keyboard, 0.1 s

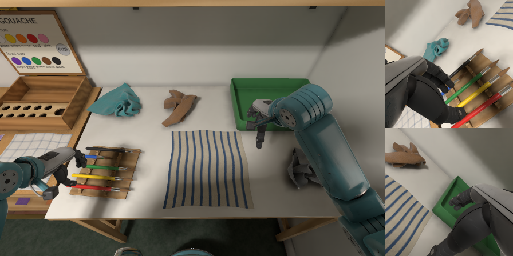R 189 440 347, 0 100 0, 0 0 100, 96, tips 15 -12 123, 21 106 124, 4 106 125. L -340 511 235, 0 100 -1, -7 -1 -100, 41, tips 16 -19 125, 21 -75 125, 4 -74 125. Base. Head 0 52. Camera 651, 0 78 62, 100 0 0

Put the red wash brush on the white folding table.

L> a1 f6 x9 thumb 0 2 0
